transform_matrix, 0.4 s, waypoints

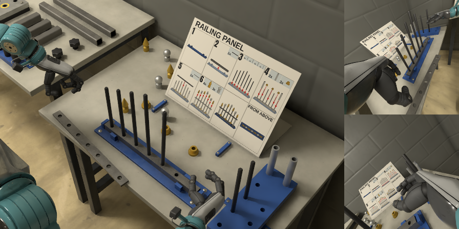R 514 -353 148, 56 82 -10, 83 -56 0, 25, tips 15 27 124, 24 67 125, 6 67 125. L 456 148 171, -15 -21 -97, -82 58 0, 23, tips 17 -20 107, 16 -74 108, 6 -43 74. Base. Camera -44 -760 1117, 51 47 -73, 67 -74 0
right matrix: 0.055 0.826 0.560 0.514 0.084 -0.563 0.822 -0.353 0.995 0.002 -0.100 0.148; gripper: 0.025; thumb: 0.015 0.027 0.124; index: 0.024 0.067 0.125; middle: 0.006 0.067 0.125
left matrix: -0.559 -0.816 -0.148 0.456 -0.788 0.579 -0.210 0.148 0.257 -0.001 -0.966 0.171; gripper: 0.023; thumb: 0.017 -0.020 0.107; index: 0.016 -0.074 0.108; middle: 0.006 -0.043 0.074
base: 0.000 0.000 0.000

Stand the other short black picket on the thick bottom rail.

right matrix: 0.080 0.499 0.863 0.516 0.042 -0.867 0.497 -0.462 0.996 -0.003 -0.090 0.118; thumb: 0.015 0.026 0.124
left matrix: -0.559 -0.816 -0.148 0.456 -0.788 0.579 -0.210 0.148 0.257 -0.001 -0.967 0.171; index: 0.016 -0.074 0.109
